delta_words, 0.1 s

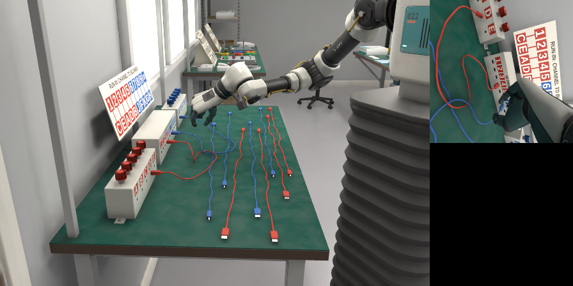R -54 402 1274, -17 84 51, -95 0 -33, 12, tips 15 28 125, 15 65 126, 7 43 74, -10 40 66, -21 39 60. Base. Camera 507, 0 35 94, 100 1 0

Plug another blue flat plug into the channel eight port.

R right 12 away 33 cw 9t500500500i500500500m500500500r500500500l500500500 B500500500
